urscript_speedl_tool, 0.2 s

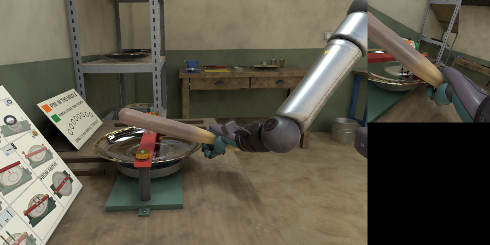R 48 287 672, -53 80 29, -26 -47 84, 0, tips 0 50 116, 20 31 95, 0 39 71, -10 31 68, -18 28 76. Base. Camera 1147, 0 28 96, 100 1 0

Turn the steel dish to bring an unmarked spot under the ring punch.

speedl(in_tool([0.003, -0.005, 0.002, 0.01, -0.02, 0.02]), a=5)
rq_move(255)
set_thumb([0.000, 0.000, 0.000])
set_index([-0.009, -0.005, -0.005])
set_middle([0.000, 0.000, 0.000])
set_ring([0.000, 0.000, 0.000])
set_little([0.000, 0.000, 0.000])
set_base([0.000, 0.000, 0.00])
